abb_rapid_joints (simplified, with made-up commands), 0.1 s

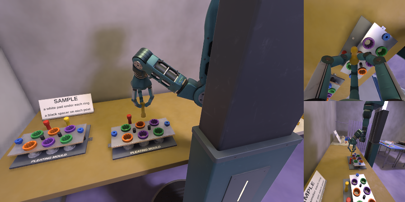R joints -60 -7 130 -32 -97 -135, 265 202 155, -1 0 -100, -100 -6 1, 18, tips 0 -18 151, 15 8 152, -15 9 151. Torso joints 781. Base. Camera -341 284 511, 85 -18 -49, -23 -97 -3
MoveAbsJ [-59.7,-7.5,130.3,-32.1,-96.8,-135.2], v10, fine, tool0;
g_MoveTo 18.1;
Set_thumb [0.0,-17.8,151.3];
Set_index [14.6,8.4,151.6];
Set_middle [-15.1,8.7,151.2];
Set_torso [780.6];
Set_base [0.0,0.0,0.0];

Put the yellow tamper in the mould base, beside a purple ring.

MoveAbsJ [-53.8,-10.8,125.7,-29.7,-87.2,-135.7], v300, fine, tool0;
g_MoveTo 3.1;
Set_thumb [0.0,-0.8,142.6];
Set_index [-8.1,-4.8,136.7];
Set_middle [6.5,-4.5,137.4];
